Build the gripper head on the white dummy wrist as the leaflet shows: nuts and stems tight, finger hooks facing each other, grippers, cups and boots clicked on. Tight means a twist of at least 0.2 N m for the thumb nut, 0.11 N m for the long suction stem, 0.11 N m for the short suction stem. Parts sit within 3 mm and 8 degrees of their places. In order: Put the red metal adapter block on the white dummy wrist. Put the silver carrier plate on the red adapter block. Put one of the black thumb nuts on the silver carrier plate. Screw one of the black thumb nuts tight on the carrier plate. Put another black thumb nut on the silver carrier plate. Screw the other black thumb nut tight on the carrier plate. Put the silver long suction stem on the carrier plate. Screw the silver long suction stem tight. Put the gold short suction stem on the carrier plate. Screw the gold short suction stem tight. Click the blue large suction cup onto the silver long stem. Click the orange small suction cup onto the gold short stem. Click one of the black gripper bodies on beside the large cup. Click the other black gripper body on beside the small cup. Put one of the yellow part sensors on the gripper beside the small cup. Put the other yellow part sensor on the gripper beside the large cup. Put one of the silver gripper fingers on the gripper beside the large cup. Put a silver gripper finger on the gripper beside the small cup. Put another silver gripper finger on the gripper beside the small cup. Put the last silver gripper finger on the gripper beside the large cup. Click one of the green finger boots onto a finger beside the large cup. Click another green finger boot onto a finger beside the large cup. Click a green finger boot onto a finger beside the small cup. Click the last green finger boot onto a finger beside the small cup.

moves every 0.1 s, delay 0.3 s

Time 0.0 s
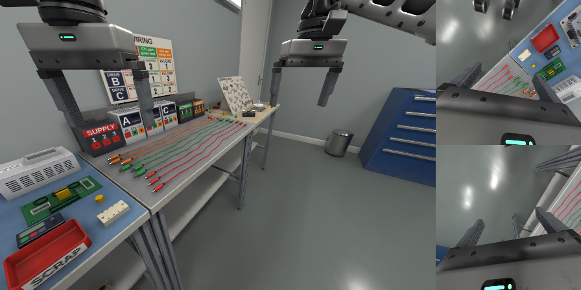C527 R549520343500600500400500500110e583497288 L456520311500600500400500500110e399499280 E500528

hold
R500499500 L500498500
R500495500e500495500 L500494500e500495500
R500489500e500488500 L500489500e500489500
R500483500e501483500 L500484500e499483500
R500479500e500480500 L500480500e500479500
R500476500e498477500 L500476500e501477500
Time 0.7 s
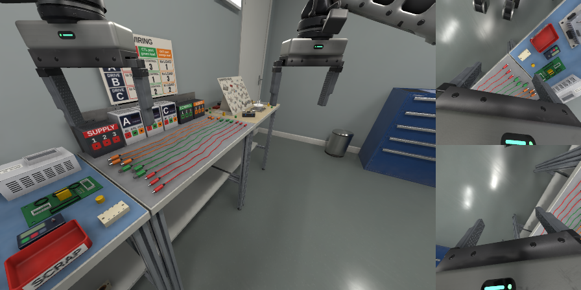C527 R549519343500600500400500500110e583497288 L456520311500600500400500500110e400499280 E500528

R500475500e497477500 L500475500e502477500
R500476500e498478500 L500476500e501478500
R500478500e499479500 L500478500e501479500
R500480500e500480500 L500480500e500481500
